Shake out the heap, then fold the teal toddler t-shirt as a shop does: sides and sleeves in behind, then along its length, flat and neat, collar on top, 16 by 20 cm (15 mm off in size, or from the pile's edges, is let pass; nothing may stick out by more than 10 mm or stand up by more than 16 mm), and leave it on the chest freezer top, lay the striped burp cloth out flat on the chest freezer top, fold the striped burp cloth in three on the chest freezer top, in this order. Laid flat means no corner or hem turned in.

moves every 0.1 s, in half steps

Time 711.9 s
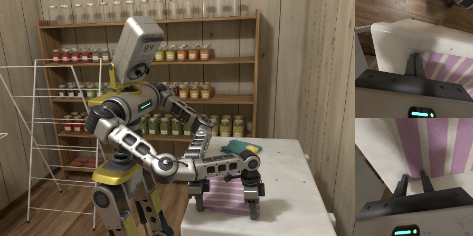C518 R563673487510599498524500597034e486617478 L516673499509600502525496597002e524615569

hold
R500504500
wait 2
R500506500
R500508500500500500495
hold
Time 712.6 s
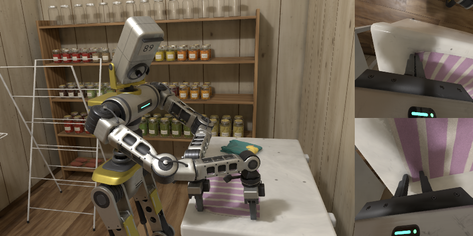C518 R563673487510599498524499597029e486617478 L516673499509600501525496597002e524615569

R499508499499500501492
hold
R499510499499502501494
hold
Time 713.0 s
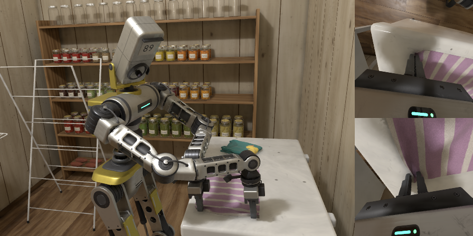C518 R564673487510599498524500597015e487617478 L516673499509600501525496597002e524615569

R499510496500500500495
hold
R497510497499500501497
hold
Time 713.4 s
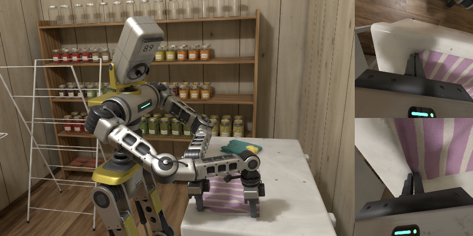C518 R564673487510599498524500597005e487617478 L516673499509600501525496597002e524615569

R499508499501500501497
R499508499501500501500
hold
R499510499
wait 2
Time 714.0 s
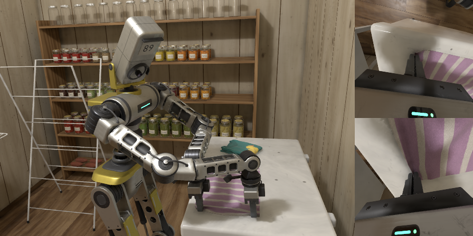C518 R564673487510599498524499597002e487617478 L516673499509600501525496597002e524615569

R500496506 L503492506499500501500
R501484510499502499500 L504480513497500503500
R505472514 L505470514496500501500
R505468514497500497500 L503468516496500501500
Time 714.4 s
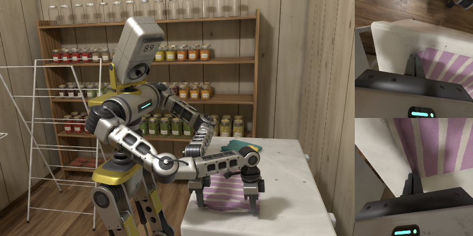C518 R564669489511599497525500597002e487617478 L517668502508600499525499597002e527614572

R506468522496500498500 L505470520491500502500
R506470527493500498500 L507472529487498504500
R508470533492500500500 L508470533484500503500
R508470533492500500500 L507470532484500503500
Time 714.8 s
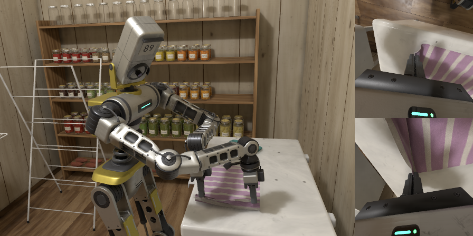C518 R565663494512599493525504597002e489614480 L518662507507599491524507597002e532613581

R508470530493500501500 L507472532484500503500
R508474533493500501500 L507474532484500503500
R509478537489500499500 L509478537483500505500
R511484542486498496500 L511484542481500506500
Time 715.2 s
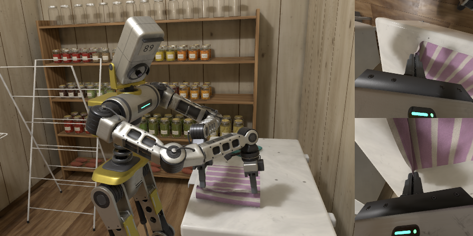C518 R567657502512598487525510596002e493611485 L520657514504598479524520595002e537614594

R511486542486498496500 L510488544480500505500e506518581
R509486543486500496500 L511488542478500506500
R509488543486500496500e517480533 L511488542478500506500
R509488540486498496500e517478533 L511488542481502506500
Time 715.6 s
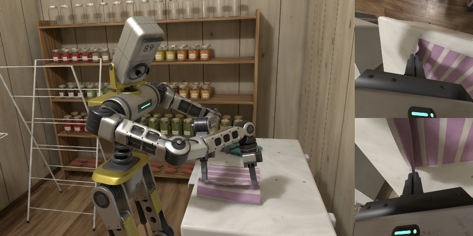C518 R570654512515596475524520595002e497608492 L522654524499593462523537590002e538617612

R506492524 L506492527487502504500
R502498509 L502496509496500501500
hold
hold
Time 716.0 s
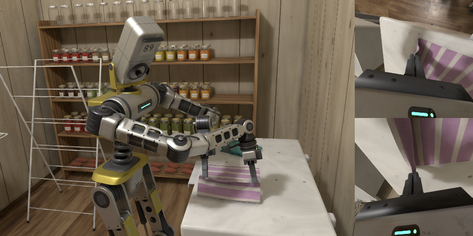C518 R570654514516595474524522595002e498606495 L523653526498591459522540589002e537617618

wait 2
R500500500 L500502500
hold
L501502501
hold
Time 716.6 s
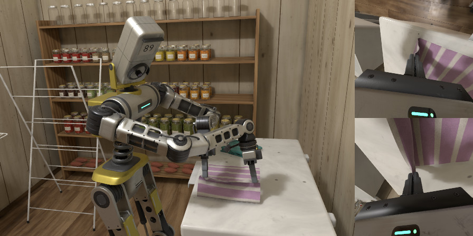C518 R570654514516595474524522595002e498606495 L523653527498591459523540589002e537617618

L500500500499500501500
hold
hold
R499500499500502500500 L499500499 B500500501
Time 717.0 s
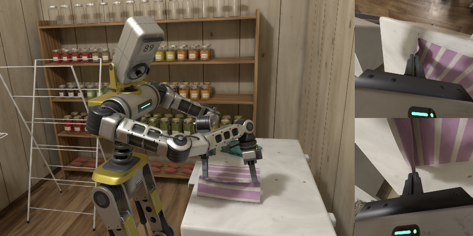C518 R570654514516595474524522595002e498606495 L523653527498591459522541589002e537617619

R499500496 B500500503
R497500494 L499500496500502500500 B500500505
R497500494 L499500496 B500500507
R498500491500502500500 L497500494500502500500 B500500509
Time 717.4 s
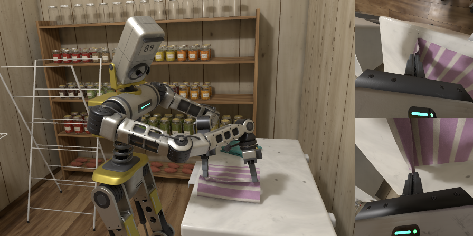C518 R571653515516595474523522595002e498606495 L523653527498591459522540589002e537617619

R496500487 L496500493500502500500 B500500511
R494500484500504500500 L496500490500504500500 B500500513
R491500481500504500500 L495500488500504500500 B500500515
R491500478499506501500 L494500484500504500500 B500500517
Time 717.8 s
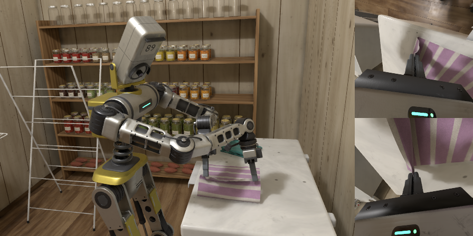C518 R571653517516595474522522595002e500607494 L524653528499591459520540589002e535618621

R490502474499506501500 L492500483500506500500 B500500518
R490500471500506500500 L491500481500506500500 B500500520
R488500465500506500500 L491500478500508500500 B500500521
R488500465500508500500 L491500478499508499500 B500500522
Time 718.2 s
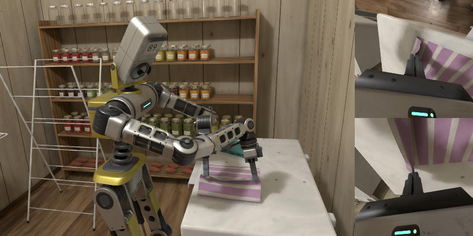C518 R572653518516595474521522595002e503608493 L524653529499591459520540590002e532617622

R486502464500508500500 L490500477497508500500 B500500522
R485500460500508500500 L489500475499508501500 B500500523
R485500457500510500500 L487500474500508500500 B500500524
R487500458499510501500 L489500472500508500500 B500500525
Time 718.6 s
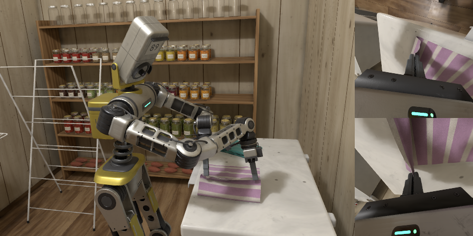C518 R572654519517595475521522595002e505610490 L524653530500591459519540590002e529618623

R485500460499508501500 L489500472500510500500 B500500525
R484500458500508500500 L489500472500510500500 B500500524
R483500454500510500500 L487500471500510500500 B500500524
R483500454500510500500 L487500471500510500500 B500500524
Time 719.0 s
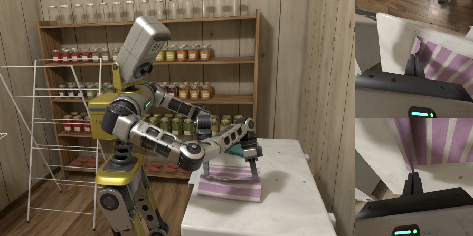C518 R572653519517595474520522595002e508611488 L525653530499591459519540590002e525617623

R485500457500510500500 L489500472500508500500 B500500523
R485500457499510501500 L489500472500508500500 B500500522
R485500457499510501500 L489498472499510501500 B500500521
R485500460500508500500e485510471 L489500475499510501500 B500500520
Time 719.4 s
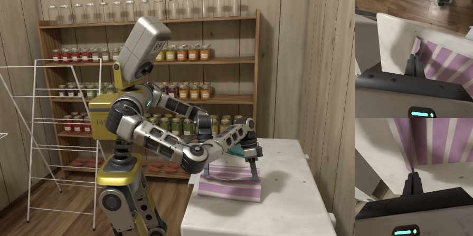C518 R572653519516595474521522595002e511612485 L525653530499591459519540589002e522617623

R487500461500508500500e483512472 L489500475499508499500 B500500518
R488500463500508500500 L490500477499506499500 B500500516
R489500467500508500500 L491500478500506500500 B500500515
R489500470500506500500 L493500480500508500500 B500500514
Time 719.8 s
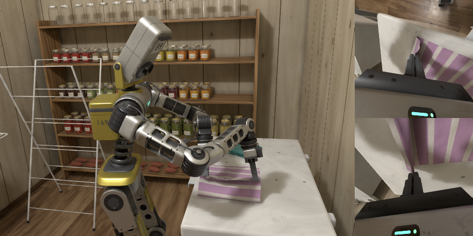C518 R572653518516595474522522595002e512614483 L524653529499591459520540589002e519617623

R490500474499506501500 L492500483500506500500 B500500512
R491502475 L492500483500504500500 B500500509
R491502478500504500500 L494500484500504500500 B500500507
R493500480500504500500 L495500488500504500500 B500500505
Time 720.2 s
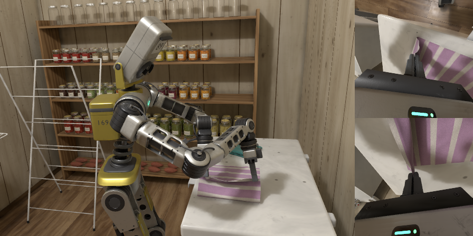C518 R571654517516595474522522595002e512614481 L524653528499591459520540589002e518616621

R495498486500504500500 L495498491499504501500 B500500503
R496500490 L497498494
R498500491500502500500 L499500496500502500500
R499500493 L499500496
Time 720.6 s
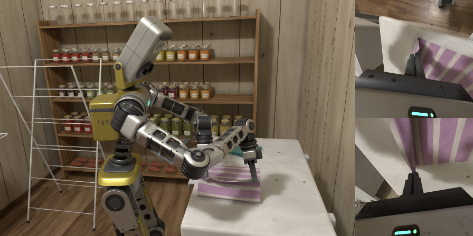C518 R571653514515595474524522595002e511614479 L523653527498591459522540589002e518616620

hold
R499500499
hold
hold
R504504513493500498500e511492512 L502506514496500501500
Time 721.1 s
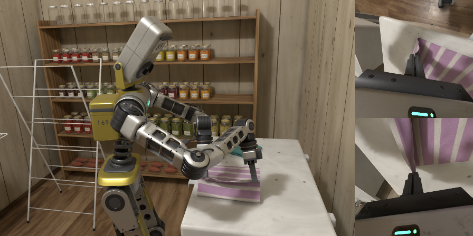C518 R570654514515595474524522594002e511614479 L523653527498591459522540589002e518616620

R506510527487498498500e520484525 L506510527489500502500
R508512536485498498500e525478534 L508512536487502504500
R509512534483498496500e525478537 L508512536487502504500
R508512530483498496500e523478538 L507514534487502504500
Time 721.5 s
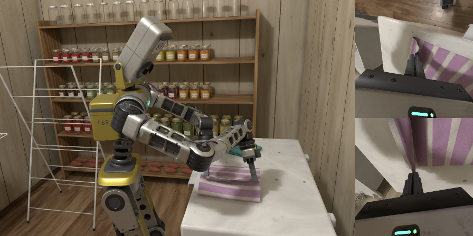C518 R572656521518591463523533591002e516610485 L525656534496587451522549585002e515619630

R507512532485498498500e522480542 L507514534487502504500
R508512533485498498500e520480546 L507512534487502504500
R508512533485498498500e519480548 L507514534487500504500
R505516530486500499500e516482548 L507518532489500502500
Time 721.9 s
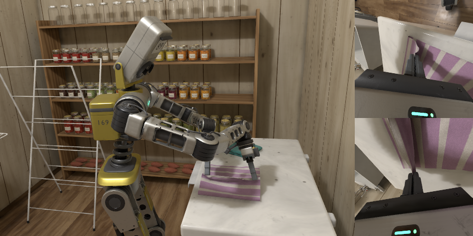C518 R574659527519587454523542588002e520606495 L526658541493582444521556580002e511623640

R506520527487500498500e513486547 L507522529491500502500
R507522526489498499500 L507524529491500502500
R506524527489498499500 L507524529493500501500
R507524529489498499500 L507524529493500501500
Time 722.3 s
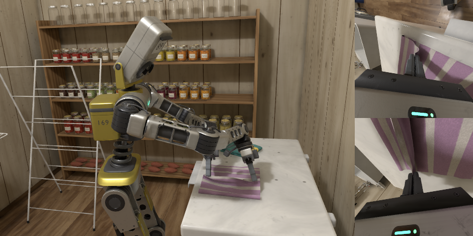C518 R575664534520581446522550584002e522605505 L528664548492578438520562576002e506625648

R507524529489498499500 L507522529493500501500
R506526527489498499500 L507526529
R504524523490496498500 L507526526
R502514514 L503518516
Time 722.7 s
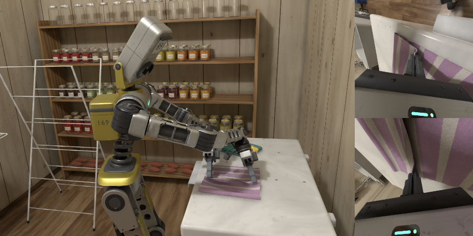C518 R577668539521577440521556580002e521607517 L529668553492577436520564574002e502627653

R501506504
hold
hold
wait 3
L499498499
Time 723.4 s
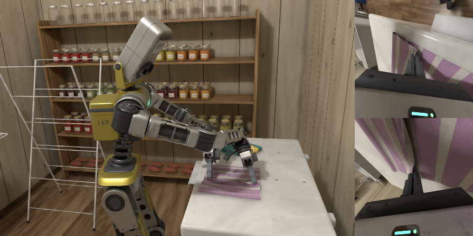C518 R577669539522577440521556580002e521608518 L530669553492577437520564574002e502627653

hold
hold
L500500500499500501500
hold
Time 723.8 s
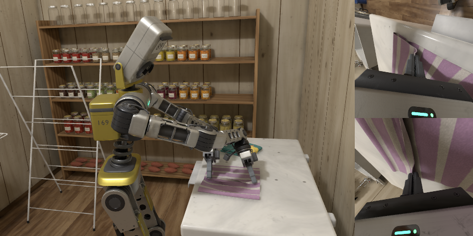C518 R577669539522577440521556580002e521608518 L529669553491577436520564574002e502627653

R501500504 L500502500
R504502513499502501500 L499504501
R505502517499502501510 L499504501500500500510
R502498509499500499507 L500500503500500500507
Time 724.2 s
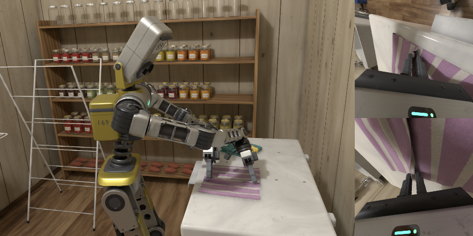C518 R577669541521577440521557580012e521608522 L529670553491576436520564574012e502627653

R500496500499500499504 L500498500500500500504
R501496499500500500500
R503498506503500500500 L501498504
R503498516504500499500 L503498516
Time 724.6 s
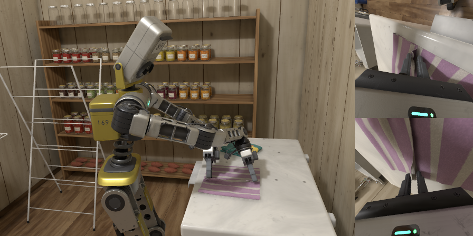C518 R578669542521577440522556580016e521607522 L529669554491576436520564574016e502627653

R504500523507500499500 L506498524503500500500
R504500526509500498500 L507498526
R504500526509500498503 L506498524503502500503
R506500524507500499500 L506500524504502499500
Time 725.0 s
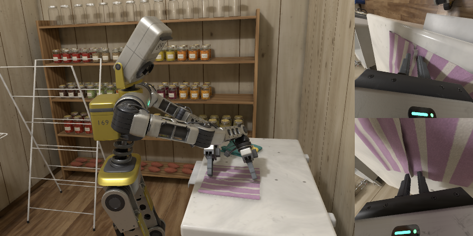C518 R579669547522580444522551583019e520607525 L531669559491577437520563575019e501625657

R503494521510500499500 L507496526509500498500
R499484517518502500500 L509486525516498497500
R498476513524502500504 L509478522523500496504
R498472513524502500500 L510476520526500496500
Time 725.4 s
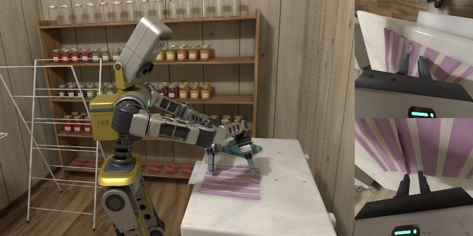C518 R579666551522586454523541588023e521605521 L532666564493584446521554581023e503621658

R498472513524502500500 L509476522526500496500
R496472514524502503500 L509476522524500494500
R498478510518502502500 L506480516520500495500
R500490506 L504490507
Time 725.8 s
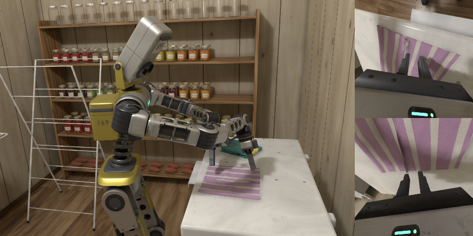C518 R578660554521593469525526593023e523604514 L534661568497592462523538590023e508616656

R501498501503500500503 L501498501503500500503
hold
L500500500
hold
hold
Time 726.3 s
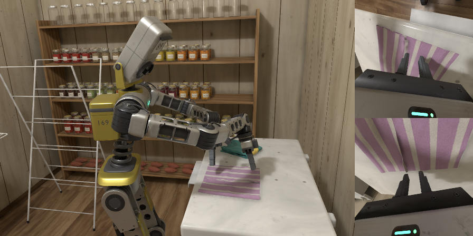C518 R578660554521593470524525594026e523603513 L534661569497593463523537590026e509615656

R500510482511502503493 L488508481513500496494
R498518462521502508500 L477514462526500493500
R500522449526502508492 L473516449533502489494
R498520453526502508492 L473516452534500491500
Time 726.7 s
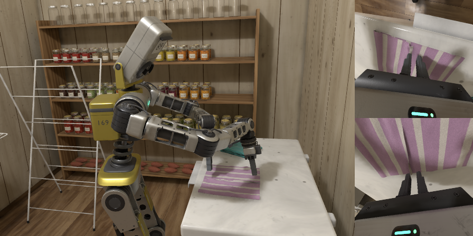C518 R578663546516597483525512596011e522606503 L530664561502598480525519595014e514615645

R498518456526502508493 L473516455533500492495
R499520457525502507500 L474514456532500490500
R499522466520500504500 L482518465523500493500
R497526479511500501500 L491524478514500498500
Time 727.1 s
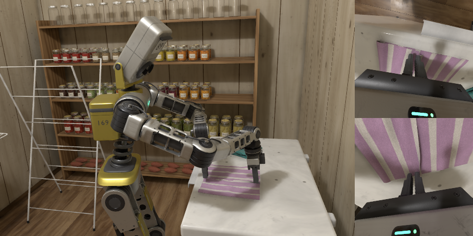C518 R578668538513599499525498597007e518610491 L525668553508600500525498597007e518614626

R498526486509500498500 L496528487510500499500
R496526487509500498500 L496526487509500498500
R498516489506500500503 L498514489504500499503
R499506496501500501503 L499504496500500500503
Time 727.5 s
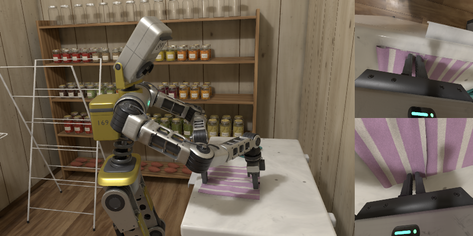C518 R577672536513599504525493596010e515612486 L525672550508600505525493596010e518615620

R501498501 L501500501500500500496
R500498500500500500497
R500500500 L500500500500500500506
hold
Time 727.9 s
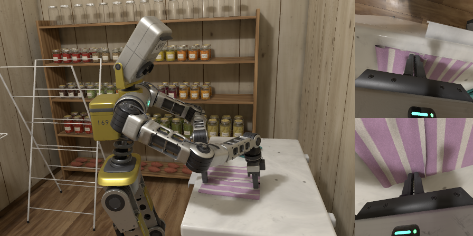C518 R577672536513599504525493596005e515612486 L525672550508600505525493596004e518615620

L500500500
hold
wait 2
R500504500 L500502500
R501506499 L500504500
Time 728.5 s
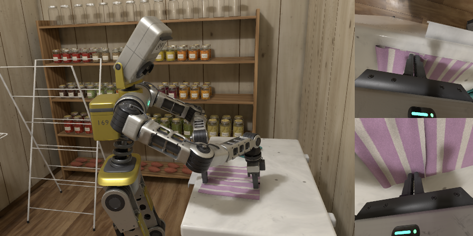C518 R577672536513599504525493596005e516612487 L525672550508600505525493597004e518615620

R501506499 L500506500
R501508499500500500497 L501506499
hold
R501506501500500500510 L500506500500500500506
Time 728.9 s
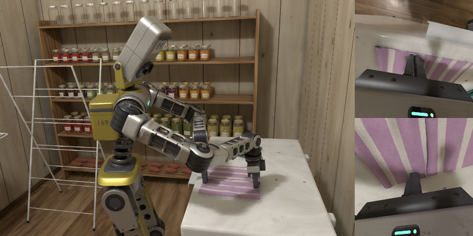C518 R577672536513599504525493597000e516613487 L525672550508600505525493597004e518615620

R501506504 L500506503
R501508504500500500506 L501506507500500500509
R501506507 L501504507
R501508507500500500506 L502504509501500501506
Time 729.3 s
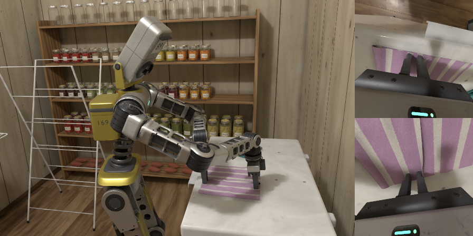C518 R578672537514599504525493596016e516612488 L525672551509600504525494597016e518615621

R502508509 L504504510
R501506507500500500505 L502504509503500500505
R501506507 L502504509
R500508506499500501500 L503506506497500500500
